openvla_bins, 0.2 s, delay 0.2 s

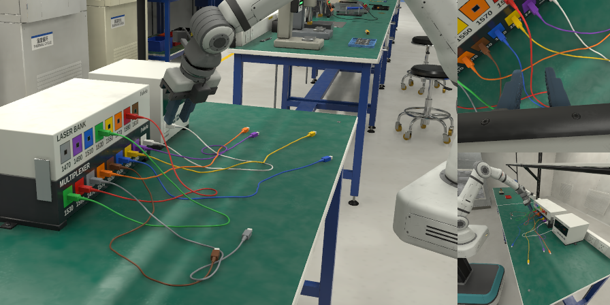R -109 -76 1326, -35 69 63, 77 -17 61, 28. Base. Camera 521, 3 -95 -32

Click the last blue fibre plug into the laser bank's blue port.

164 130 149 127 168 141 66 128 128 128
